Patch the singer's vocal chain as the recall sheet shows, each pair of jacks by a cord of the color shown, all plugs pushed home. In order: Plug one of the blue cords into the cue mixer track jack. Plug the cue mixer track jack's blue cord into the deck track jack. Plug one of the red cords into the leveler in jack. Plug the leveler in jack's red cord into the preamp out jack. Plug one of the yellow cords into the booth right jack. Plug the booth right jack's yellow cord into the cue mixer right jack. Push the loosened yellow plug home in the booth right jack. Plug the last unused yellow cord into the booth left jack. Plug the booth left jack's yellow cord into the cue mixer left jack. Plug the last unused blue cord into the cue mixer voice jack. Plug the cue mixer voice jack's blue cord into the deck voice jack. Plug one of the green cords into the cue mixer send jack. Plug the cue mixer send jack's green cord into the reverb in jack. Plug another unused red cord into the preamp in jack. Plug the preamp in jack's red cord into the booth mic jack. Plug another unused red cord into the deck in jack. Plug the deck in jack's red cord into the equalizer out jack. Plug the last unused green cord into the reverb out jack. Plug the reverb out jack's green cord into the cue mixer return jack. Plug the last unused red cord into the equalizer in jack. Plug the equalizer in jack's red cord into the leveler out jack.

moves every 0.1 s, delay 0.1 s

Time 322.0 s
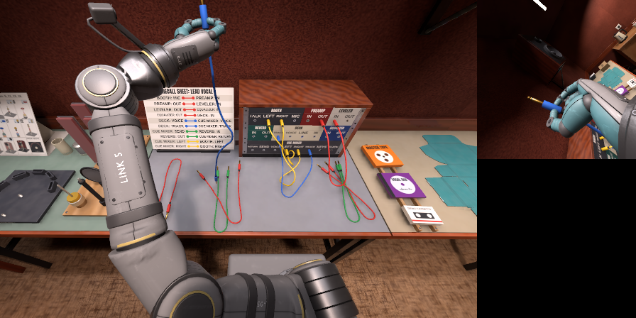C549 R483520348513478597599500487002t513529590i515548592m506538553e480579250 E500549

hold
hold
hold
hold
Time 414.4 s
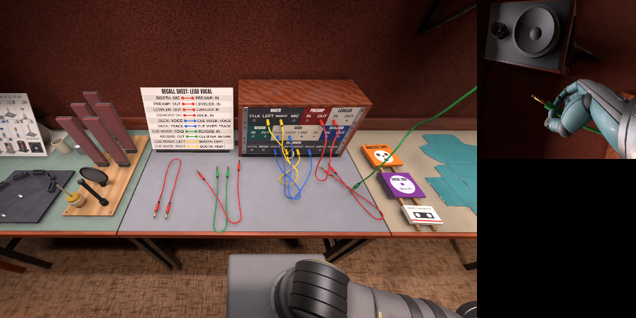C549 R619517329437433539550503587003t516528590i516547592m505538553e599597238 E500549

hold
hold
hold
hold
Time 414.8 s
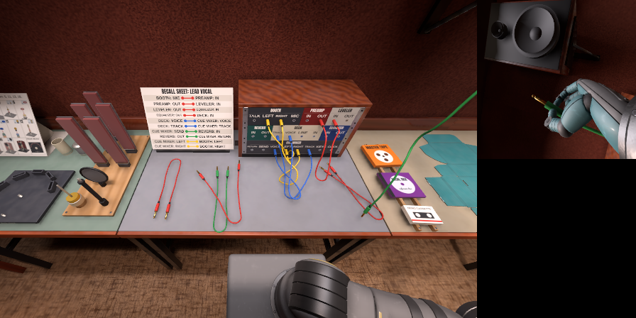C549 R619517329437433539550503587003t516528590i516547592m505538553e599597238 E500549

hold
hold
hold
hold
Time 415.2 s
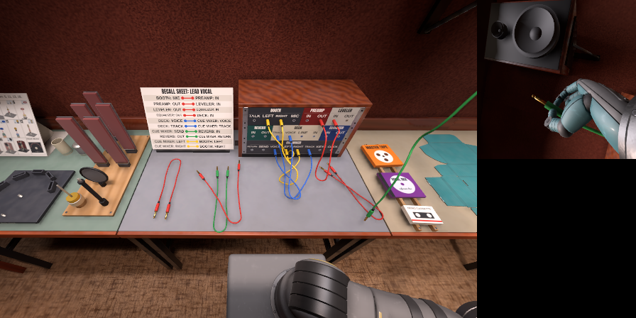C549 R619517329437433539550503587003t516528590i516547592m505538553e599597238 E500549

hold
hold
hold
hold
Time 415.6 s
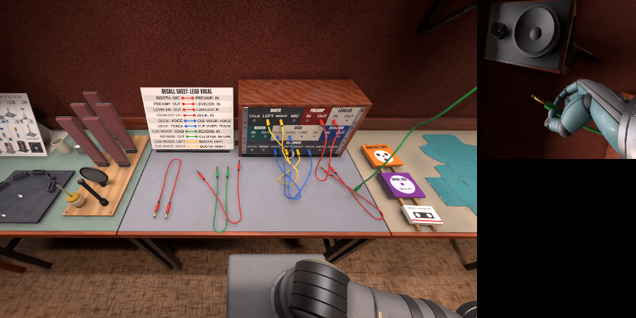C549 R619517329437433539550503587003t516528590i516547592m505538553e599597238 E500549

hold
hold
hold
B499501500
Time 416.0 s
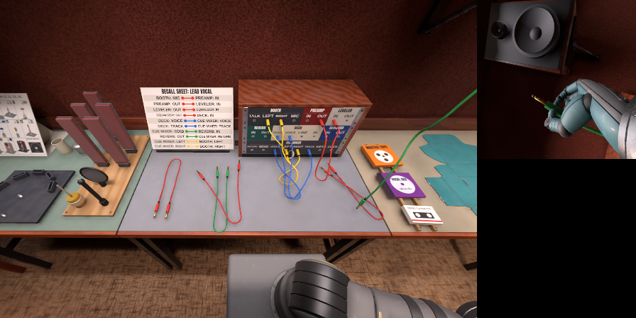C549 R619517329437433539550503587003t516528590i516547592m505538553e599597238 E500549

B499505500
R499499501 B500514500
B500526500
B500537500
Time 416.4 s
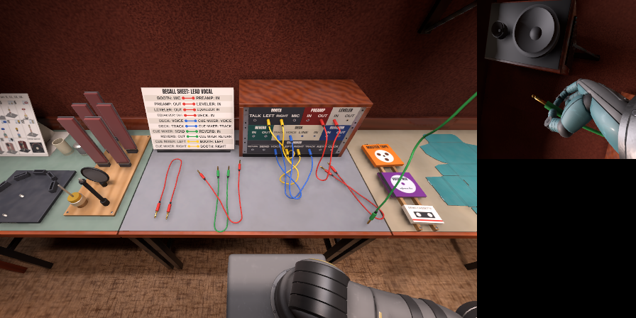C549 R619517329437433539550503587003t516528590i516547592m505538553e598597238 E500549

B500547500
B501555499
B501562499
B501567499
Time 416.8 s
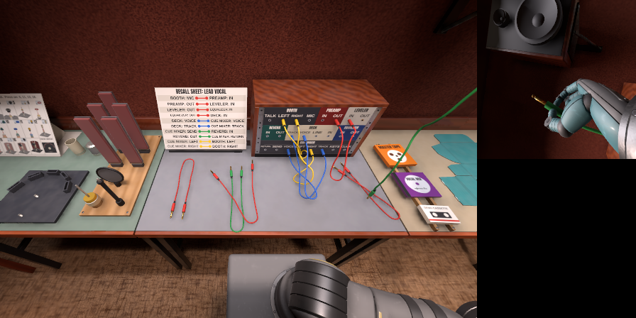C549 R619517329437433539550503587003t516528590i516547592m505538553e599597238 E500549

B500571500
B500574500
B500574500
B501573499
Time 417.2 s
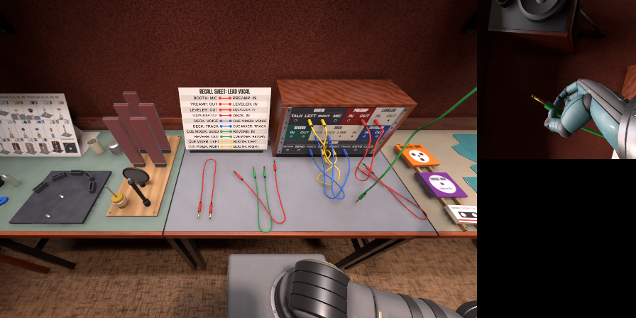C549 R619517329437433539550503587003t516528590i516547592m505538553e599597238 E500549

B501569499
B500565499
B500558500
B500551500
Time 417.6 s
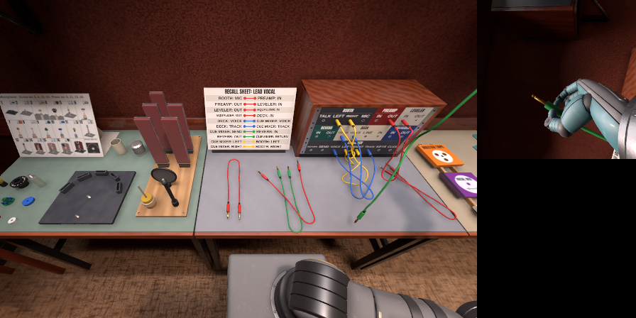C549 R619517329437433539550503587003t516528590i516547592m505538553e600597238 E500549

B500542500
B500532499
B500520500
B500509500
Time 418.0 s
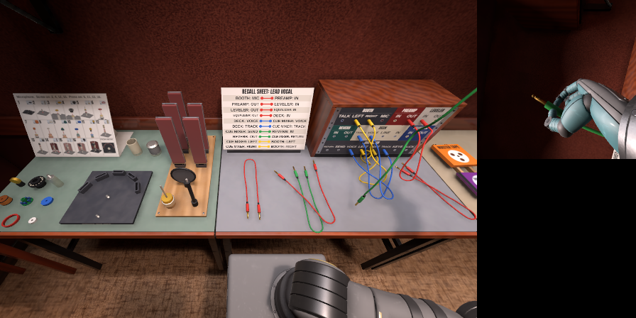C549 R619517329437433539550503586003t516528590i516547592m505538553e600597238 E500549

hold
hold
hold
hold
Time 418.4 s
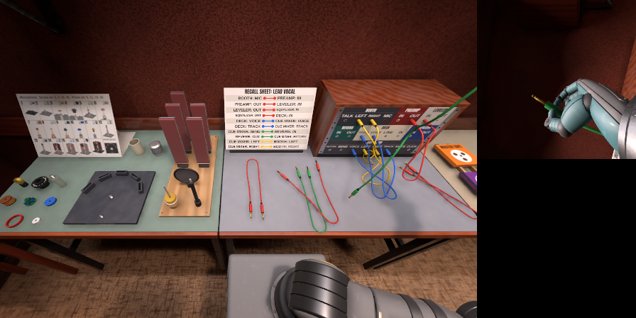C549 R619517329437433539550503587003t516528590i516547592m505538553e599597238 E500549

hold
hold
hold
hold
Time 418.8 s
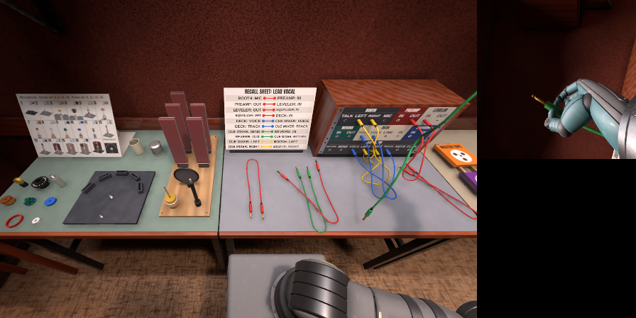C549 R619517329437433539550503587003t516528590i516547592m505538553e599597238 E500549

hold
hold
hold
R494500501
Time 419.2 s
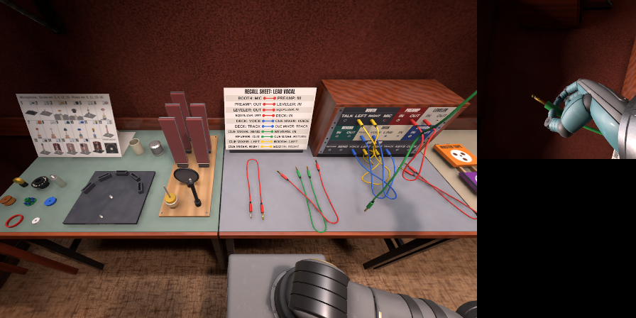C549 R619517329437433539550503587003t516528590i516547592m505538553e599597238 E500549

R488500501
R479500501
R473500500
R469500500
